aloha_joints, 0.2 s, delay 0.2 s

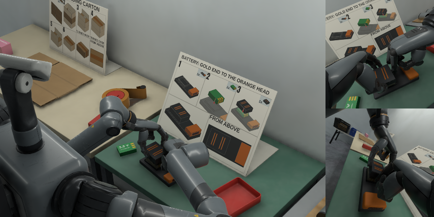R joints 50 55 -65 118 71 -29 4, 506 39 49, 2 34 -94, 39 86 32, 0, tips 26 46 82, 25 59 127, 6 44 75, -13 40 67. L joints 8 19 -23 130 15 -87 41, 504 100 70, 0 -30 -96, -100 3 -1, 52, tips 15 -14 124, 27 -82 125, 6 -83 125, -13 -42 57. Torso joints 636. Camera -314 -971 1173, 51 64 -57, 75 -65 -5
[0.134, 0.336, -0.406, 2.275, 0.258, -1.524, 0.716, 0.54, 0.015, -0.014, 0.124, 0.027, -0.082, 0.125, 0.006, -0.083, 0.125, -0.013, -0.042, 0.057, 0.868, 0.956, -1.143, 2.054, 1.231, -0.514, 0.065, 0.00, 0.026, 0.046, 0.082, 0.025, 0.059, 0.127, 0.006, 0.044, 0.075, -0.013, 0.040, 0.067, 0.636]

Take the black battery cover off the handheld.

[0.184, 0.447, -0.315, 2.319, 0.297, -1.597, 0.603, 0.39, 0.021, -0.047, 0.116, 0.026, -0.066, 0.123, 0.006, -0.064, 0.120, -0.013, -0.043, 0.057, 0.734, 0.842, -1.051, 2.138, 0.669, -0.800, 0.697, 0.00, 0.024, 0.045, 0.081, 0.024, 0.051, 0.125, 0.006, 0.044, 0.075, -0.013, 0.040, 0.067, 0.637]
